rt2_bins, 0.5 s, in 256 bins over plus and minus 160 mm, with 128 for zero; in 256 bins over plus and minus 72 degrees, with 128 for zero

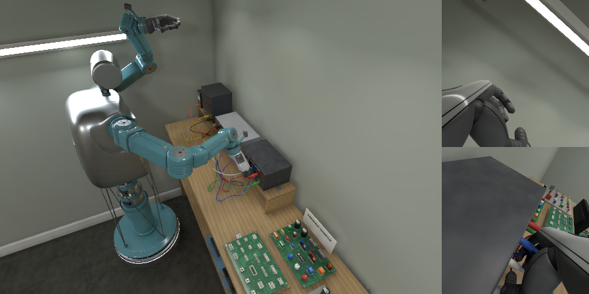R 493 -510 941, 28 18 -94, -18 -95 -24, 11, tips 18 29 107, 17 67 108, 7 43 74. L 389 -146 1545, 15 -97 -17, -98 -13 -13, 18, tips 17 -24 107, 17 -70 108, 7 -43 74. Base. Camera -26 -1127 1743, 42 66 -62, 83 -56 -4

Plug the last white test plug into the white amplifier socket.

0 86 136 133 128 128 128 226 128 128 128 128 127 128 128 128 128 128 128 128 128 128 128 207 128 128 128 128 128 128 128 128 128 128 128 128
